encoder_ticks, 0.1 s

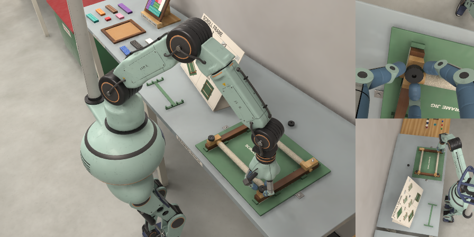R joints 63 44 94 7 40 -142, 238 -490 66, 0 0 -100, 28 96 0, 30, tips 0 -23 146, 20 11 147, -20 11 147. Torso joints 314. Base. Camera -298 -1018 1047, 33 67 -66, 86 -51 -10
2767,2546,3114,2122,2507,436,30,0,-23,146,20,11,147,-20,11,147,314,0,0,2048

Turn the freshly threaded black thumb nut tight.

2767,2547,3113,2123,2507,438,19,0,-13,146,14,8,147,-11,6,147,314,0,0,2048
